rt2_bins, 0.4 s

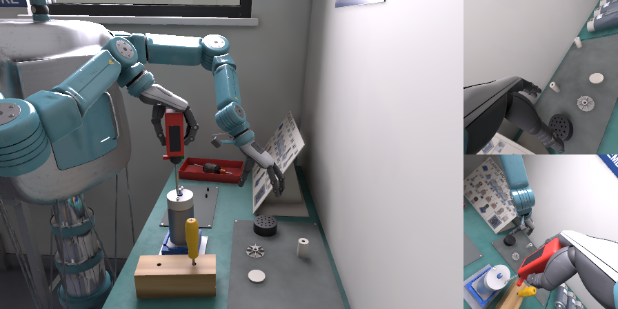R 385 37 350, 6 1 -100, 83 55 5, 36, tips 15 20 124, 24 70 125, 7 71 125. L 532 231 165, 0 0 -100, -100 0 0, 96, tips 15 12 123, 24 -106 124, 7 -106 126. Base. Camera 832 -574 619, -40 83 -38, 90 44 1

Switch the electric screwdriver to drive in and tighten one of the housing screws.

0 127 127 119 128 126 128 198 128 128 128 128 128 128 128 128 128 128 128 128 128 128 128 0 128 128 128 128 128 128 128 128 128 128 128 128
